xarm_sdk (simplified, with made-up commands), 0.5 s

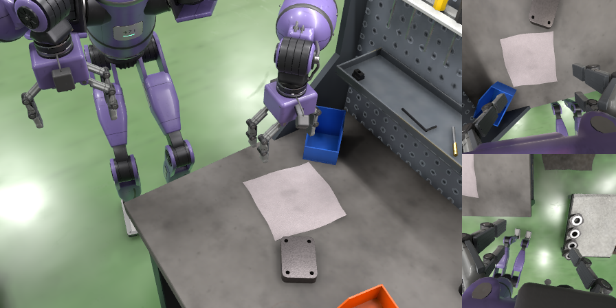R 592 -194 348, 0 0 -100, 0 -100 0, 128. L 666 243 191, -1 -1 -100, 11 -99 1, 128. Camera 1403 -160 1041, -64 23 -73, 34 94 0
right.set_servo_cartesian([591.8, -193.7, 348.0, -180.0, -0.1, 0.0])
right.set_gripper_position(849)
left.set_servo_cartesian([666.1, 243.4, 190.6, 179.7, 0.5, 6.3])
left.set_gripper_position(850)

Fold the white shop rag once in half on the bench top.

right.set_servo_cartesian([591.8, -193.6, 347.7, -180.0, 0.0, 0.0])
right.set_gripper_position(850)
left.set_servo_cartesian([696.8, 269.8, 177.7, 180.0, -0.1, 1.8])
